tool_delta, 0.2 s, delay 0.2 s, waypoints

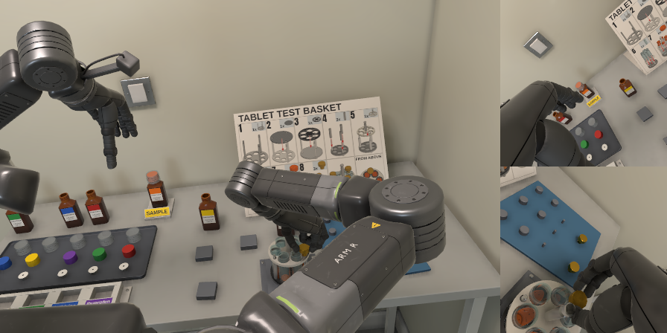R 49 612 660, 0 100 0, 99 0 15, 17, tips 15 31 124, 24 63 125, 6 63 125, -10 42 56, -22 42 51. L -272 314 643, 0 100 0, -2 0 -100, 96, tips 15 12 123, 21 -106 124, 4 -106 125, -13 -107 122, -28 -104 102. Base. Camera 721, -6 51 86, 99 11 0

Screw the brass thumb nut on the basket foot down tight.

R500501500500499456503t500498500i500502500m500502500r501500500l501500500 L500500500500500500500 B500500500
